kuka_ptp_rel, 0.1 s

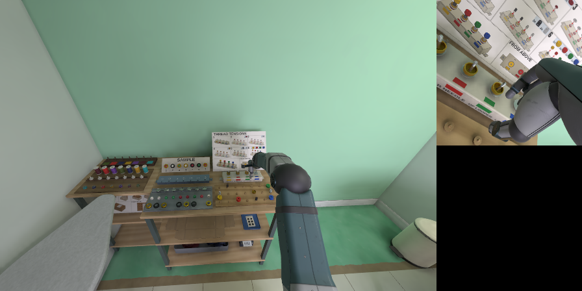R joints -1 49 74 20 0, 773 27 98, 1 0 -100, 100 1 1, 28, tips 15 17 124, 15 76 125, 7 44 74. Torso joints 610. Camera 29 180 764, 85 7 -52, 8 -100 0

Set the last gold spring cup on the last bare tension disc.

PTP_REL {A1 0.35, A2 -1.75, A3 5.20, A4 -3.36, A5 0.32}
GRIP(28.1)
